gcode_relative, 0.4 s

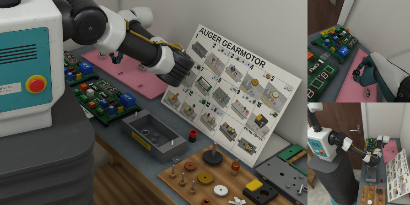R 437 -444 84, 0 0 -100, 95 32 0, 5, tips 15 31 125, 16 58 126, 7 44 68, -10 41 60, -21 40 55. Base. Camera -1057 158 1039, 72 -37 -58, -42 -91 6

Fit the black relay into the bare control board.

G91 G1 X-45.0 Y38.8 Z0.2 A0.4 B0.2 C33.8 S0.0
